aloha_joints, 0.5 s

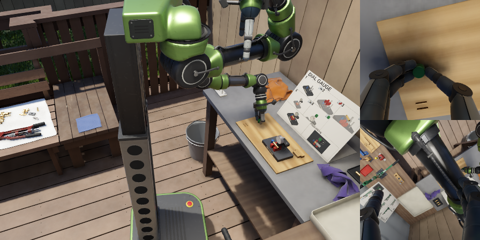R joints -22 81 135 36 114 -31, 263 -212 1601, 2 0 -100, 23 97 0, 126, tips 0 -75 146, 12 74 147, -12 74 147. L joints 11 14 67 39 -84 71, 559 239 879, 12 2 -99, -1 -100 -2, 15, tips 0 16 146, 12 -15 147, -12 -16 147. Torso joints 808. Base. Camera 5 -1002 2017, 6 75 -66, 100 -9 -1
[0.184, 0.238, 1.175, 0.687, -1.474, 1.245, 0.12, 0.000, 0.016, 0.146, 0.012, -0.015, 0.147, -0.012, -0.016, 0.147, -0.380, 1.408, 2.363, 0.622, 1.996, -0.533, 1.00, 0.000, -0.075, 0.146, 0.012, 0.074, 0.147, -0.012, 0.074, 0.147, 0.808, 0.000, 0.000, 0.000]

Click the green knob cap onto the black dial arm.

[0.176, 0.203, 1.275, 0.695, -1.494, 1.270, 0.00, 0.000, 0.000, 0.139, 0.012, -0.004, 0.142, -0.012, -0.004, 0.142, -0.381, 1.409, 2.364, 0.621, 1.995, -0.534, 1.00, 0.000, -0.075, 0.146, 0.012, 0.074, 0.147, -0.012, 0.074, 0.147, 0.808, 0.000, 0.000, 0.000]
